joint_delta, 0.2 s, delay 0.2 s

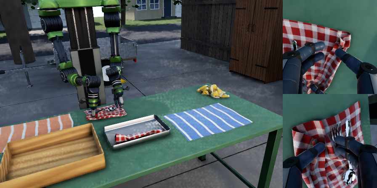R joints -20 16 85 -13 -92 -150, 497 -75 24, -45 0 -89, -87 24 44, 19, tips 0 -18 145, 12 18 147, -12 18 147. L joints -19 5 103 -16 -71 -156, 539 95 52, 0 0 -100, 100 9 0, 19, tips 0 19 146, 12 -18 147, -12 -18 147. Torso joints 638. Base. Camera 1791 -231 673, -86 33 -39, 38 92 -5

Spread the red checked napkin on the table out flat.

R503502493497516500502t500499501i500500500m500499500 L501499476500520505501t500500500i500500500m500500500 B500500500
